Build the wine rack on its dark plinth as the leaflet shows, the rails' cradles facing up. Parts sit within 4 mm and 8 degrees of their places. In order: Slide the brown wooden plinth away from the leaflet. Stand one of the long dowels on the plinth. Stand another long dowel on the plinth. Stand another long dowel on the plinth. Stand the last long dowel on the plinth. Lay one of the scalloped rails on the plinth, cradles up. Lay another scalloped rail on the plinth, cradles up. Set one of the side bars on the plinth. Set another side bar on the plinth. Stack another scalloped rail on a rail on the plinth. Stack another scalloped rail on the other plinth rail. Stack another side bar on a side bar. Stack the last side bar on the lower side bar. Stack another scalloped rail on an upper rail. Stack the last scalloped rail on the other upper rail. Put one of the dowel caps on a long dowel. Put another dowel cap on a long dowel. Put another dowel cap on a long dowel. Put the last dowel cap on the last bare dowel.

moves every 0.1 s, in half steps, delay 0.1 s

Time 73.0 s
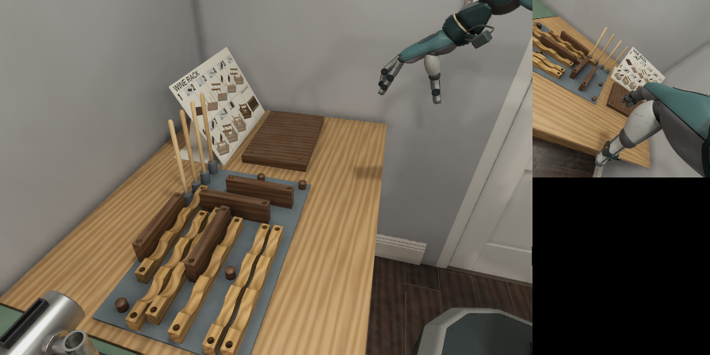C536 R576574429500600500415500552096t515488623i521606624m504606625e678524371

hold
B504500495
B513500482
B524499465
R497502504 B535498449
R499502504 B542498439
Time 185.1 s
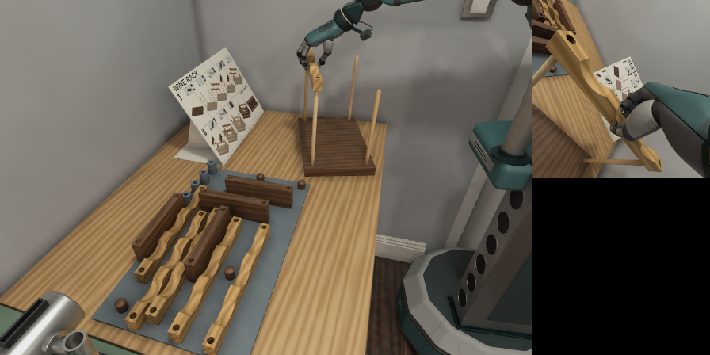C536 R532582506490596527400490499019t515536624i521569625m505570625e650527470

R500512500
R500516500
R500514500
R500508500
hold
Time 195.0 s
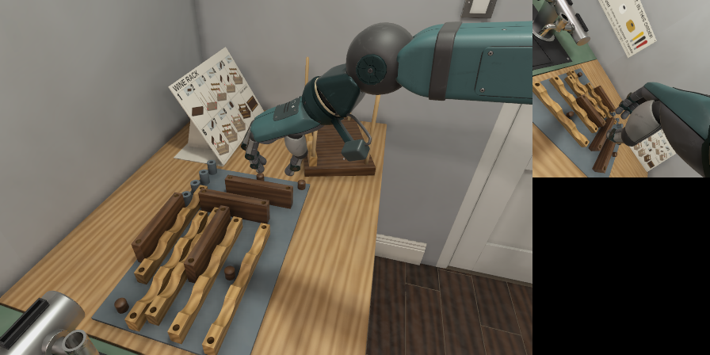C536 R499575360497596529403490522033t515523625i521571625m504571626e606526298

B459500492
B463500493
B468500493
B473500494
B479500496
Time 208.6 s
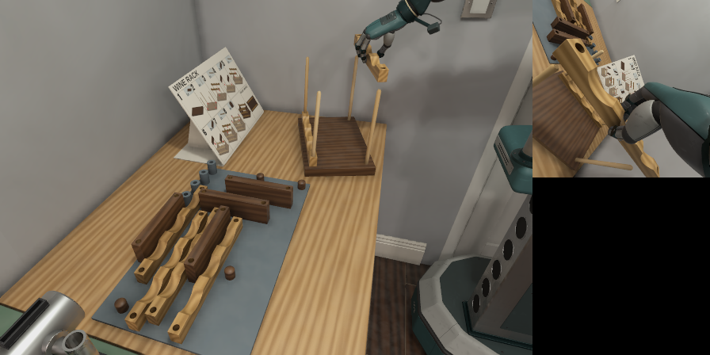C536 R572576501493593535400493497019t515529625i522562625m504562625e686514455

R500520500
R500524500
R502520500
R502512500
hold
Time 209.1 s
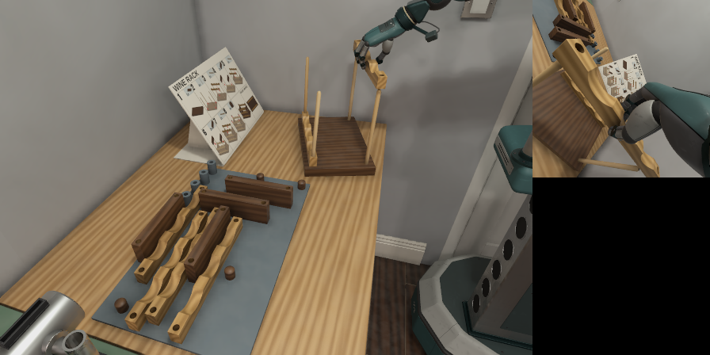C536 R572582501493593535400493497019t515529625i522562625m504562625e685514455

hold
hold
R500504500500502502500
R500510500
R502512500
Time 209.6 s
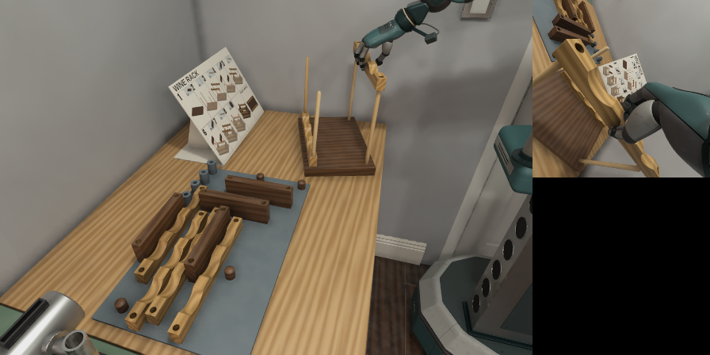C536 R572583501492593535400492498019t515529625i522562625m504562625e685514455

R502512500
R502512500
R500512500
R500508500
hold
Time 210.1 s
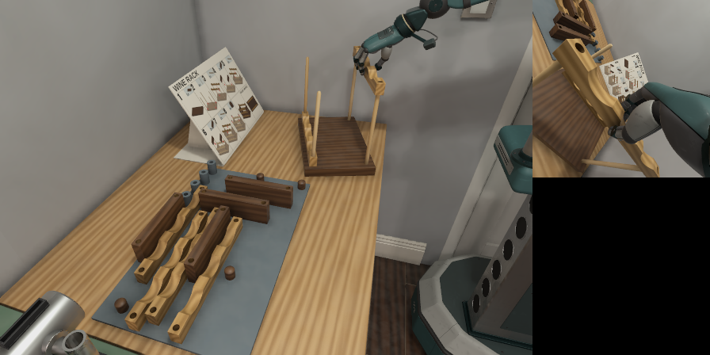C536 R572586501492593535400492498019t515529625i522562625m504562625e684515455

hold
hold
R502516500
R502532500
R500540500500500498500
R500540498
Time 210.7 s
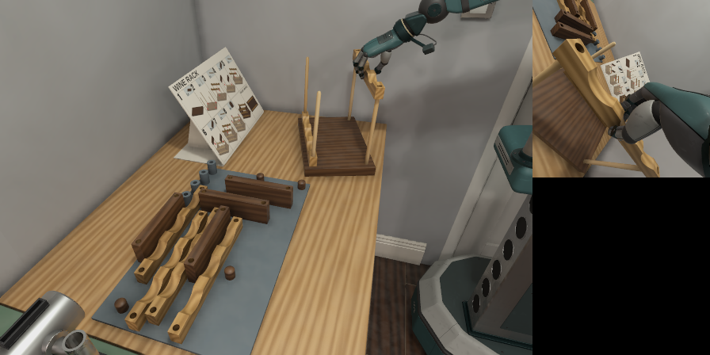C536 R572590501492593535400492498019t515529625i522562625m504562625e684515456

R502550498
R502562500
R500570500
R500572500
R502574498
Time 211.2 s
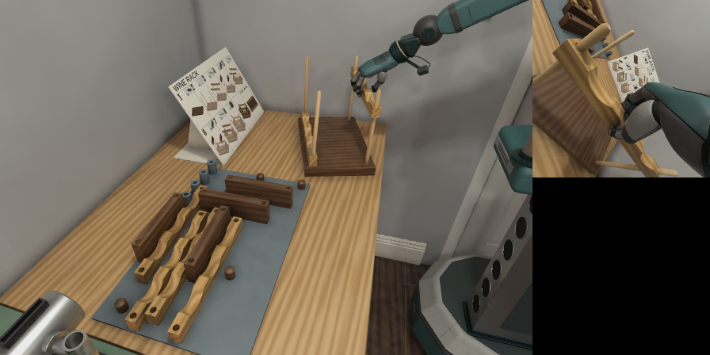C536 R572607501493593535400493498019t515529625i522562625m504562625e677518458

R502574500
R500574500
R500574500
R500576498
R500572498
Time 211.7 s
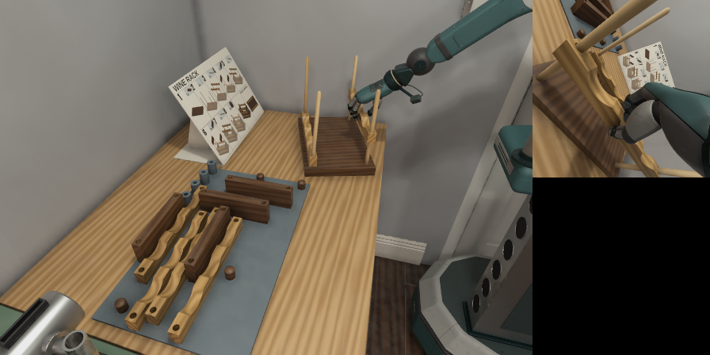C536 R572628501493593535400493498019t515529625i522562625m504562625e667525462

R500566500
R502558500
R502544500
R502530498
R500514498
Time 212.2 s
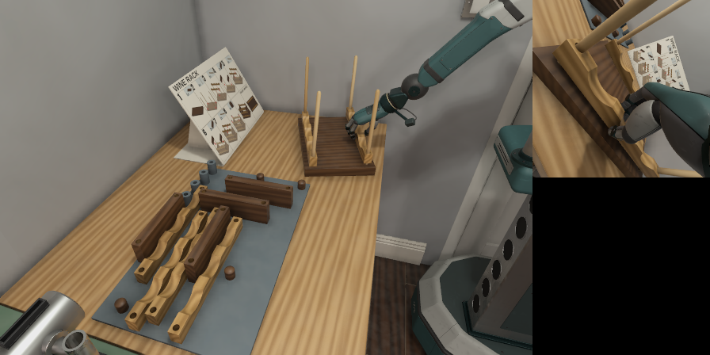C536 R572644501493593535400493498019t515529625i522562625m504562625e660531465

hold
hold
Rt503520494i498489496m500493497
R502500500t501507498i499496499m500498499
Rt500499500i500501500m500501500
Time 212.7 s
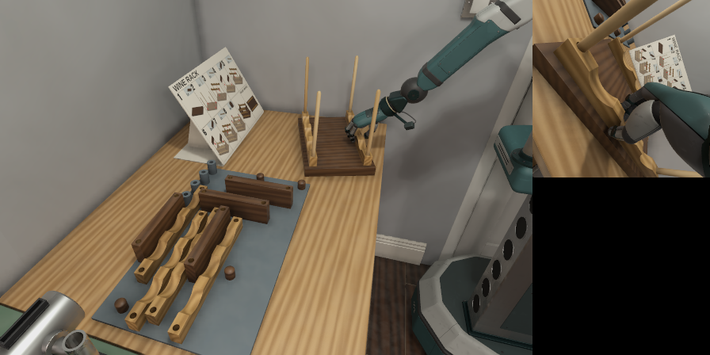C536 R572645501493593535400493498019t515528625i521562625m504562625e660531465

Rt500497500i501503500m500503500
R500500500500500500500t500495500i501505500m500505500
Rt501492500i500510500m500510500
Ri500507500m500507500
Rt501495499
